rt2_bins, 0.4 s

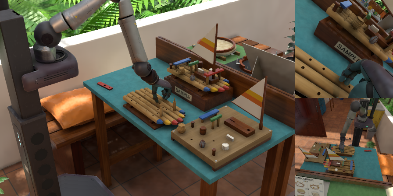R 490 -235 63, 1 0 -100, 100 -1 1, 34, tips 15 22 124, 24 71 125, 7 71 125, -10 41 64, -22 40 58. Base. Camera -476 -1471 986, 50 70 -50, 80 -59 -3

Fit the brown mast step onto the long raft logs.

0 128 128 166 128 128 128 165 128 128 128 128 128 128 128 128 128 128 128 128 128 128 129 128 128 128
